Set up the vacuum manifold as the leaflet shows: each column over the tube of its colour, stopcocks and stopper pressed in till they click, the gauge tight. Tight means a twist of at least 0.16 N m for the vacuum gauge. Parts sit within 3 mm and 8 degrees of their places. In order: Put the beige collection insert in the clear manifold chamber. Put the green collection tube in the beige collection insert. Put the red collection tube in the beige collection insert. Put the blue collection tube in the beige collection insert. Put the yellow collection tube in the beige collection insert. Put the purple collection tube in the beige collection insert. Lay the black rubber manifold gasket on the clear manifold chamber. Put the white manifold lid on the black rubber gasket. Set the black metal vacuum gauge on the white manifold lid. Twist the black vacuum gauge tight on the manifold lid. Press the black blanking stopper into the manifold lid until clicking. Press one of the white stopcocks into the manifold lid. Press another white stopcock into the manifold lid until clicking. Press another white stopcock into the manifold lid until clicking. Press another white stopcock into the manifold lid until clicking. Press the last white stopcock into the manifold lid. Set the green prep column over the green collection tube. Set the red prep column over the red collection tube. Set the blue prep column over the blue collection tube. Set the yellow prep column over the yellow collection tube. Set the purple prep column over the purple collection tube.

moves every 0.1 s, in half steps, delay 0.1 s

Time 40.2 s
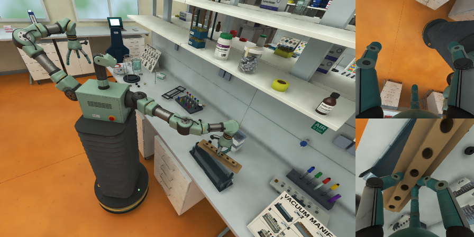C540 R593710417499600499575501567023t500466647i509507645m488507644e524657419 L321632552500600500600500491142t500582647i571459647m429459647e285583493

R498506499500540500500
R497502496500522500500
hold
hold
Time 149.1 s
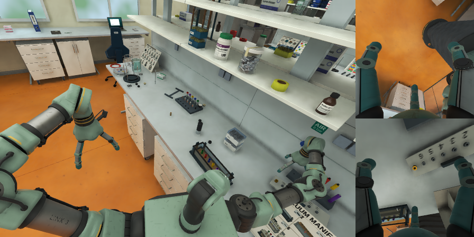C540 R701703381500600500464500407142t500411643i578545642m422545642e661654324 L428632347500600500598500518142t500582647i571459647m429459647e409583279

R560506371500568500500t500502501i497498502m503498502
R553516382500564500500t500502501i495497502m504498502
R541532405500550500500t500505502i492496503m507496503
R529548430500538500500t500500499i499499501m502499501
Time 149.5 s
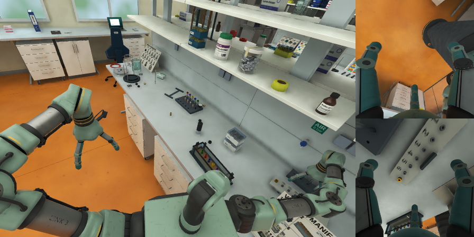C540 R711706361500600500431500428142t500414644i572542645m427542645e663650310 L428632347500600500598500518142t500582647i571459647m429459647e409583280

R516566461t500500501i503501499m498501499
R506576481t500499500e502524494
R500570494500502500500i502501499
R498552499
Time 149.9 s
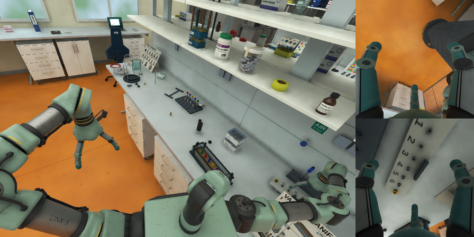C540 R714719356500600500425500434142t500414644i574542644m426543644e663653307 L428632347500600500598500518142t500582647i571459647m429459647e409583280

R498528499
hold
hold
R497496497
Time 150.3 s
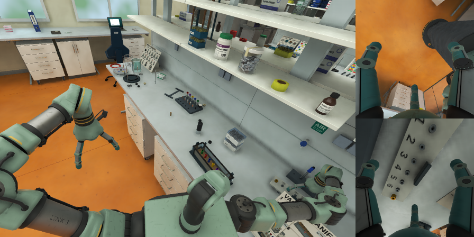C540 R714723356500600500424500435142t500414644i574542644m426543644e663654308 L428632347500600500598500518142t500582647i571459647m429459647e409583280

hold
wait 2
R498508496
R498522493
R499546492
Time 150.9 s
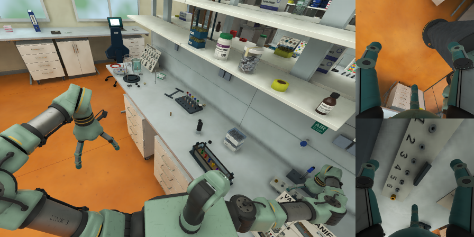C540 R714725356500600500424500435142t500414644i574542644m426543644e663654308 L428632347500600500598500518142t500582647i571459647m429459647e409583280

R499564492
R500570494501500498500
R500562494
R498548496
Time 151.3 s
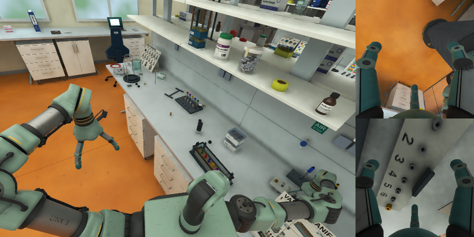C540 R714737355500600500424500435142t500414644i574542644m426543644e663657311 L428632347500600500598500518142t500582647i571459647m429459647e409583280

R498534496
R497518497
R498506496
hold
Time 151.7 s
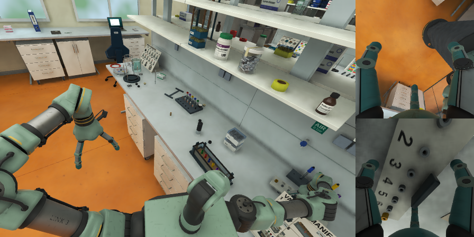C540 R714742355500600500424500435142t500414644i574542644m426543644e663658312 L428632347500600500598500518142t500582647i571459647m429459647e409583280

Rt500506502i497499502m502499502
Rt500507502i496498502m503498502
Ri496498502m504498502
Rt500502501i496498501m505497501
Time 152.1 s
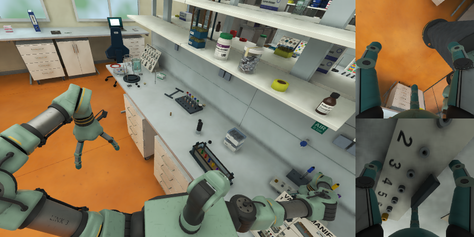C540 R714742355500600500424500435142t500421646i571541646m429541646e663658312 L428632347500600500598500518142t500582647i571459647m429459647e409583280

Ri495497501
Rt500504500i495497500m505497500
Ri496498500m504497500
Rt500502500i497498500m504498500
Rt500498500i496498500m504498500
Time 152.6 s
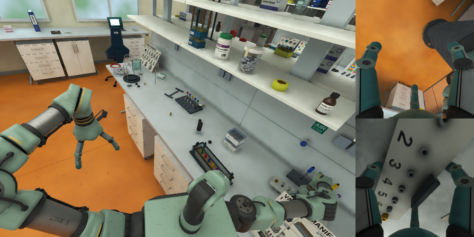C540 R714742355500600500424500435135t500423646i565538647m435537647e663658313 L428632347500600500598500518142t500582647i571459647m429459647e409583280

Rm501500500
Ri496497500m499500500
R498496499i496497500
Ri496497500
Ri496497500
Ri495496500
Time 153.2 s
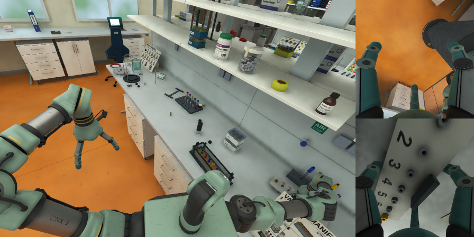C540 R714742354500600500424500435132t500421646i559535646m436537646e663658312 L428632347500600500598500518142t500582647i571459647m429459647e409583280

Rt500502500i499498500m501500500
R497496500500500500500t500511502i490493502m510494502
Rt500518503i481487502m520488503
Rt500523504i473482501m526484503
Rt500522503i478482500m520485502
Rt500526502i482481499m515484500
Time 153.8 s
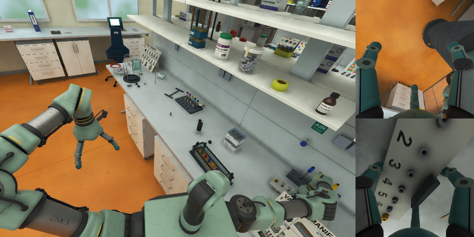C540 R714742355500600500424500435115t500424647i548534648m449535649e663658313 L428632347500600500598500518142t500582647i571459647m429459647e409583280

Rt500524502i486481498m511483499
Ri487480499m510483500
Ri488479499m509482500
R498494499
R498480499t500525504i489478499m508481500
R498462499
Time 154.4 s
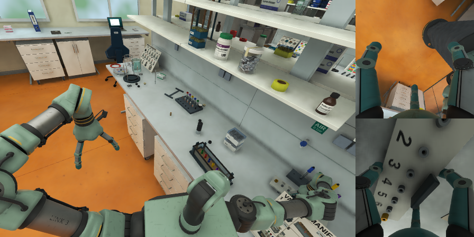C540 R714742355500600500424500435115t500423645i548534648m449534649e663658313 L428632347500600500598500518142t500582647i571459647m429459647e409583280

R498434496i490478499m507482500
R497414495
R495406496t500527504i492478499m506482500e504484471
R487416499500498500500e501490477
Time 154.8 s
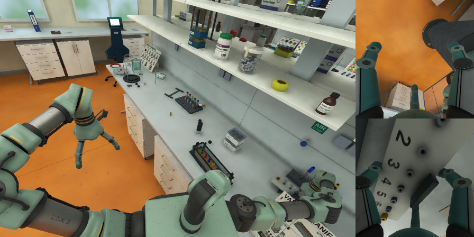C540 R714731355500600500424500435115t500422645i548532648m449533649e663655307 L428632347500600500598500518142t500582647i571459647m429459647e409583279

R461434517500494500500t500528504i493478499m505482500
R431450530500486500500
R398462546500480500500m504482500
R379466553500476500500
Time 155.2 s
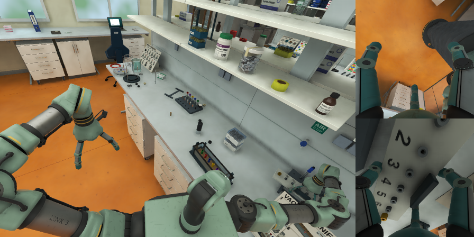C540 R706721358500600500428500431115t500422645i548532648m448533649e664653302 L428632347500600500598500518142t500582647i571459647m429459647e409583280

R364468559502470501500
R357468560502466501500
R355470562502456501500e500502521
R355472565502448501500t500526503i482485498m518487499e500508540
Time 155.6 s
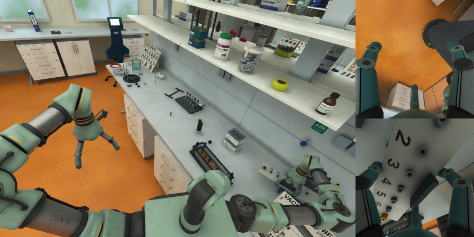C540 R683716369500600500442500419115t500422645i548532648m448532649e663651302 L428632347500600500598500518142t500582647i571459647m429459647e409583280

R357472566502438501500e498508551
R358470565502432501500e497508564
R364472559500426500500i485481499m512485500
R372472555500422500500i486479498m509485500
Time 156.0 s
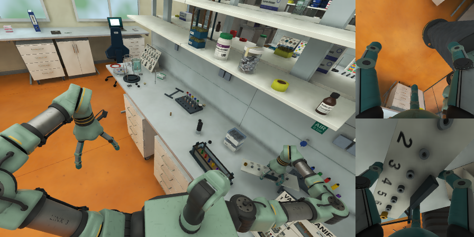C540 R658712381500600500476500403111t500424645i545535647m454533648e663653312 L428632347500600500598500518142t500582647i571459647m429459647e409583280

R381474550502420501500
R388476548502420501500
R395478544500420503500t500525504i487478499m509484500
R402478542500422500500
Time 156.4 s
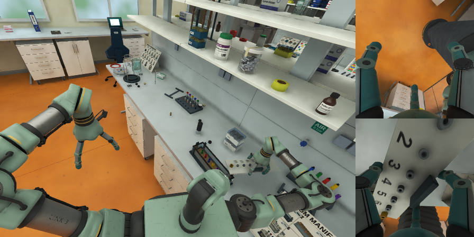C540 R637708390500600500524500403111t500423645i544535647m454533648e660654326 L428632347500600500598500518142t500582647i571459647m429459647e409583279

R408478539502422501500i488477499
R410480538502420501500
R415480537502420501500
R417480534502420501500
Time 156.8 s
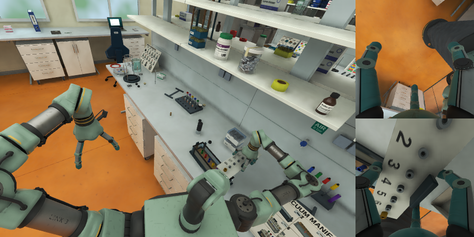C540 R621706398500600500567500426111t500422645i545533648m454532649e656656339 L428632347500600500598500518142t500582647i571459647m429459647e409583279

R421480532502420501500i489478498m507485500
R424482532500420500500
R425482530500420500500
R425482530502420501500
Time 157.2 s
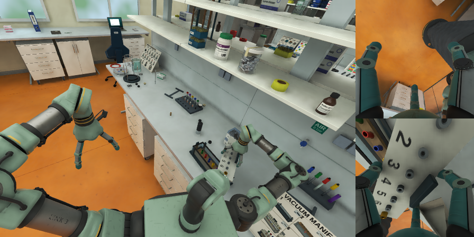C540 R608703404500600500594500467111t500422645i545533648m454532649e649656351 L428632347500600500598500518142t500582647i571459647m429459647e409583279

R425484530502420501500i489477498m506485500
R427486532502420501500
R428488530500422500500
R432492529500426500500i490477498m505485500
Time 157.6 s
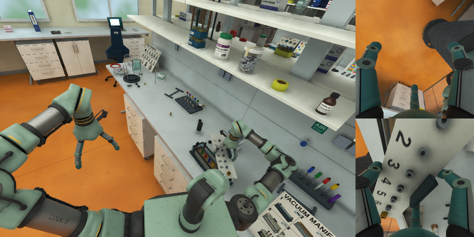C540 R595702410500600500599500516111t500422645i545533648m454532649e642654361 L428632347500600500598500518142t500582647i571459647m429459647e409583279

R446500522502440501500
R461512514500456503500
R479536506t501527504i490477498m503485500
R492558501500490500500
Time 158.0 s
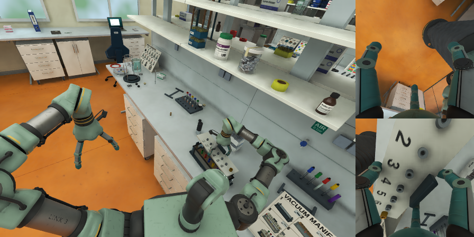C540 R586703414499600500587501549111t500421645i546533648m454532649e637654366 L427632347500600500598500518142t500582647i571459647m429459647e409583279

R498564496500498500500
R500552497
R500528497t501527504i491476498m503485499
hold
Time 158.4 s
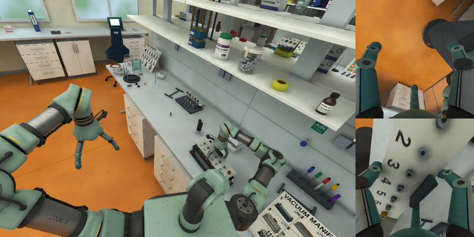C540 R585714415500600500586501551111t500421645i546533648m453532649e637659366 L428632347500600500598500518142t500582647i571459647m429459647e409583279

hold
Rt501527504m502485500
hold
hold
hold
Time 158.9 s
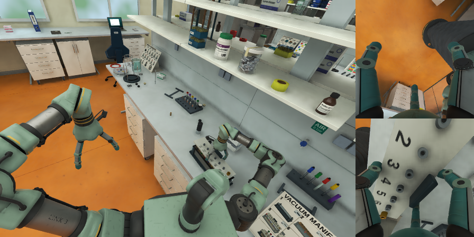C540 R585715414499600500586501550111t500421645i546532648m453531649e637659366 L428632347500600500598500518142t500582647i571459647m429459647e409583279

R501506498495498506500t501526504i493478498m499485499
R504516498489498512500t501525504i494480498m498486499
R505530497487498515500t501524504i495481499m497486499
R505534497488498514500t501524504m497487500
R503526497t501523504i496482499m497488500
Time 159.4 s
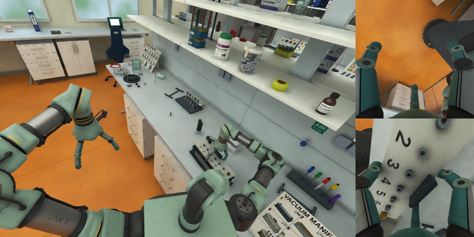C540 R586719414493600494586509551112t500421645i545533648m452531649e637662365 L428632347500600500598500518142t500582647i571459647m429459647e409583279

R501514498t501523504
R501502498t501523504
R503498500t501523504
R503498500500500497500t501523504
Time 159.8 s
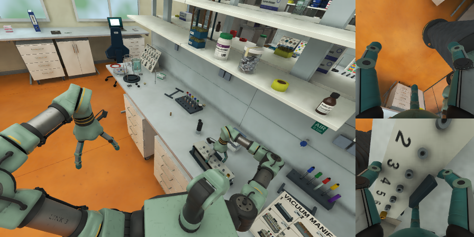C540 R586723415491599492585512551112t500421645i545533648m452531649e637663365 L428632347500600500598500518142t500582647i571459647m429459647e409583279

R502498501498500496500t501523504m497489499
R497498503498500496500t501523504
R495498506t501523504i497483499
R493498505501500496500t501523505
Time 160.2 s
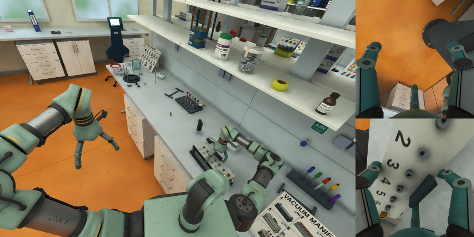C540 R586723415493599491585511552112t500421645i545532648m452531648e636663367 L428632347500600500598500518142t500582647i571459647m429459647e409583279

R496498502505500494500t501523504
R497500497509500489500t501523505
R495504496512502486500t501524505i498483500
R494504495511502488500t501524505m497490500
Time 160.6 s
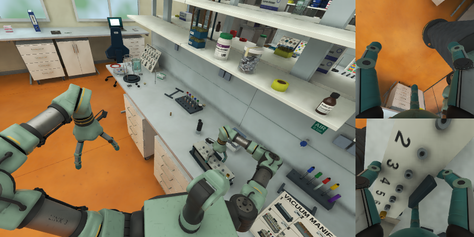C540 R586724415497600495585505552112t500420645i545532647m451530648e636663367 L428632347500600500598500518142t500582647i571459647m429459647e409583279

R497502495508502491500t501524504
R498502496t501523504m498490500
Rt501523504
Rt501523504
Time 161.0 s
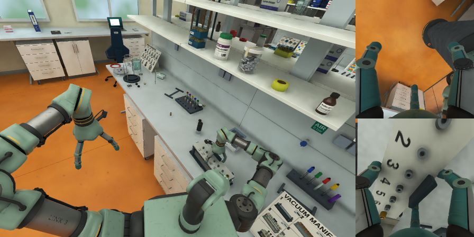C540 R586724415502600500585498552113t500420645i545532647m451530648e636663367 L428632347500600500598500518142t500582647i571459647m429459647e409583279

R497502497498500499500t501523504
Rt501523504
Rt501523504
R498494499500500500500t501523504
Rt501523504
Rt501523504
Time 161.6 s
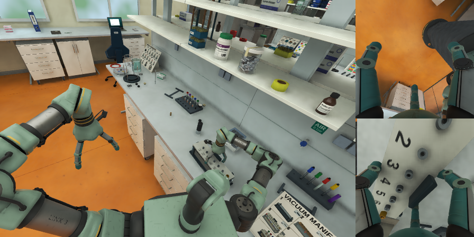C540 R586724415503600500585498552112t500420645i545533648m451530648e636663367 L428632347500600500598500518142t500582647i571459647m429459647e409583279

Rt501523504
R500494497t501523504
Rt501523504
Rt501523504
Rt501523504
Rt501522505i496485500m499492500
R498498499t501510503i497495500m500496500
Rt500499500i501500500m499500500
Rt500499500i502500500m498501500
Rt500498499i504501500m497501500
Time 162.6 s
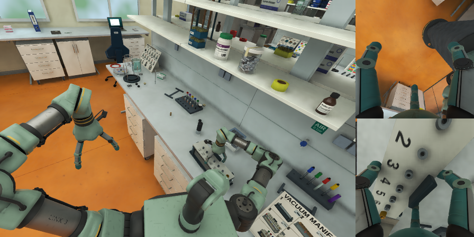C540 R586724415502600500585498552116t500418644i545534648m450532649e636663367 L428632347500600500598500518142t500582647i571459647m429459647e409583279

Rt500497499i505501500m496501500
Rt500496500i516505500m489504500
Rt500500502i517505499m488505499
Rt500507503i513503499
Rt500508502i506500499m495502498
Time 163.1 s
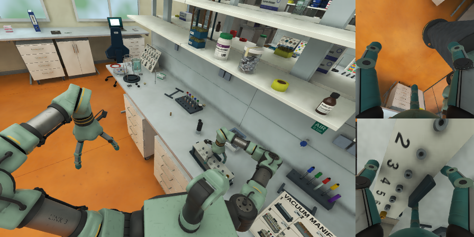C540 R586724415503600500585498552136t500416645i561539648m439536648e636663367 L428632347500600500598500518142t500582647i571459647m429459647e409583279

Rt500506501m497501499
R500488497t500506501
R500476497t500506501
R501460498t500506501i501500500
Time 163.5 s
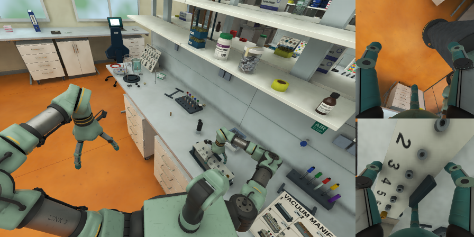C540 R585724415503600500585498552136t500422646i565538647m435538647e636662367 L427632347500600500598500518142t500582647i571459647m429459647e409583279

R501448498499502502500
R500444497500502503500
R500446497500500506500t500499500
R500458497t500498500
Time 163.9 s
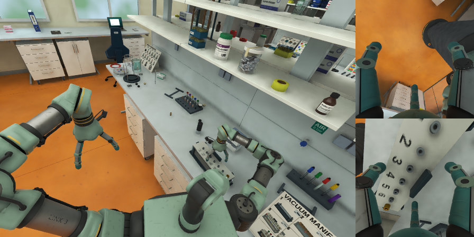C540 R586715415502600500586499552133t500427647i566538647m435538647e636658367 L428632347500600500598500518142t500582647i571459647m429459647e409583279

hold
hold
hold
hold
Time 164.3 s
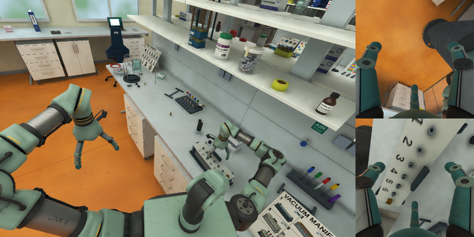C540 R586711415500600500585500552135t500425647i566538647m435538647e637657366 L428632347500600500598500518142t500582647i571459647m429459647e409583279

Rt500499500m499500500
R500496497t500498500i502500500m497501500
Rt500496500i504502500m496502500
Rt500495500i505502500m495503500
Rt500496500i503502500
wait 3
Rt500501500m501500500
R511494496500504500500t500502501i498499501m503499501
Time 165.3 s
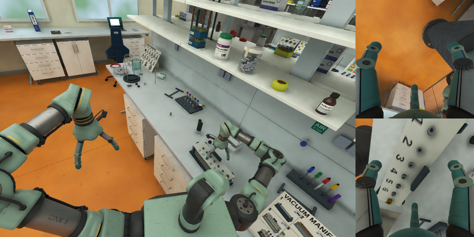C540 R586711415500600500585500552142t500418647i571541647m429541647e637657366 L428632347500600500598500518142t500582647i571459647m429459647e409583279

R528492495500508500500t500506502i492495503m508495503
R556484493501514498500t500507500i494496500m506497500
R584478492501520498500t500510499i492495499m507496499
R614470491503526497500t500508499i494497498m505497498
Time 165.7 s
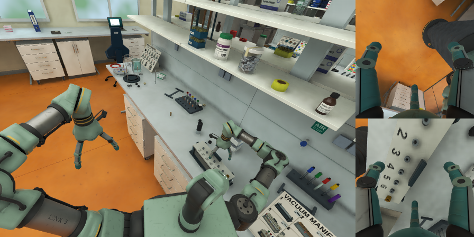C540 R594709415501600500589499546129t500427647i563536648m437536648e641656362 L427632347500600500598500518142t500582647i571459647m429459647e409583279

R632466488503530497500t500507499i493496498m507496498
R630466489504530498500t500506499i491495499m508495499
R614470491503526500500t500506500i490494500m509494500
R583478493501520498500t500507500i489494500m510494500
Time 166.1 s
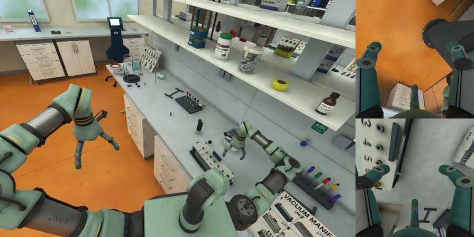C540 R616704413501600502596498530108t500436646i552530646m447531647e649653351 L428632347500600500598500518142t500582647i571459647m429459647e409583279

R553484494500514497500t500507500i489494500m510494500
R525492496t500507500i489494500m510494500
R508494497t500507500i489494500m510494500
Rt500508500i490494500m510494500
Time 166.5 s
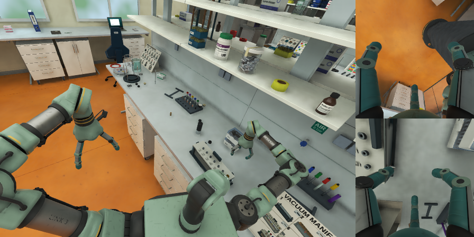C540 R624703413502600502597498524082t500445647i539523646m459524647e651653348 L428632347500600500598500518142t500582647i571459647m429459647e409583279

Rt500508500i491494500m511494500
Rt500510500i496497500m505498500
Rt500512500i496498500m505498500
Rt500512500m503498500 B504502500
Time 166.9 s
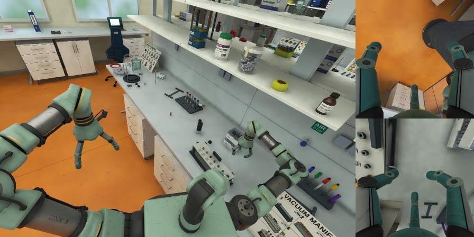C540 R624703413502600502597497524062t500457647i532518647m468519647e651653348 L428632347500600500598500518142t500582647i571459647m429459647e409583279

Rt500502500i495497499m505497499 B514506500
Rt500501500i499500500m501499500 B527511500
Rt500503499i498499499m503498499 B538515501
Rt500510498i492496498m508495498 B544518501
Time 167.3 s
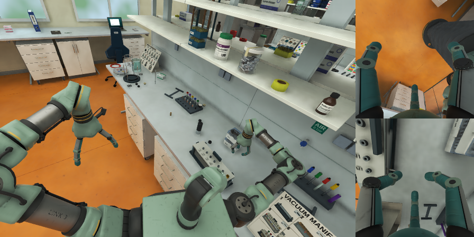C540 R619702420502600502597498524053t500463646i528517646m471517646e645653357 L423631354499600500598501518142t500582647i571459647m429459647e403583289

Rt500503500i501501500m499500500 B545519501
Ri503502501m497502501 B542518500
B535514500
B523509500
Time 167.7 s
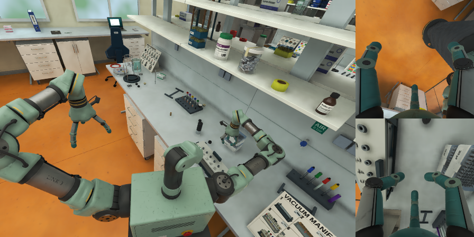C540 R606703439503600501597497524051t500466646i529517646m471517646e635653373 L410632374500600499598500518142t500582647i571459647m429459647e393583304

B510504500
B506503500
R507498493501500501500 B511505500
B520509500
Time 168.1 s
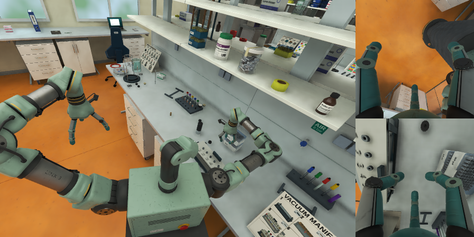C540 R606702440502600502597498524052t500466646i529517646m471517647e633653376 L410631373499600501598500518142t500582647i571459647m429459647e390583307

B529513500
B537517500
B544520500
B548523500
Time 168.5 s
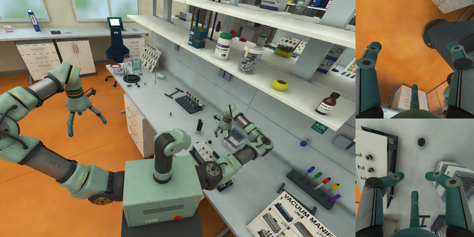C540 R595703456502600502597497524052t500466646i529517646m471517647e623653391 L400632389500600499598500518142t500582647i571459647m429459647e381583322

B551524500
B553525500
B554525500
B553524500
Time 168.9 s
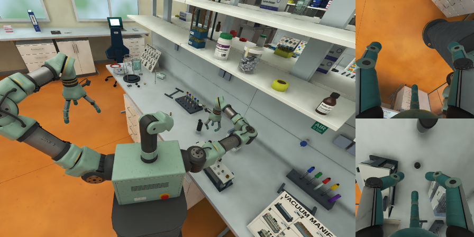C540 R582703475502600502597497524052t500466646i529517646m471517647e609653410 L386631408500600500598500518142t500582647i571459647m429459647e367583341

B551523500
B548522500
B543520500
B536517500
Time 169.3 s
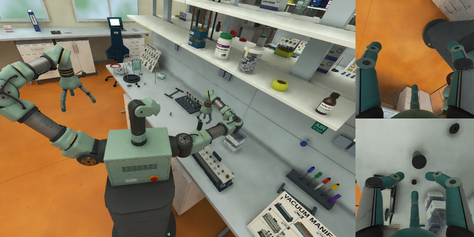C540 R569703494502600501597497524052t500466646i529517646m471517647e597653428 L373632428500600499598500518142t500582647i571459647m429459647e355583359

R502494491 B528513500
B520509499
B511505500
B505502500
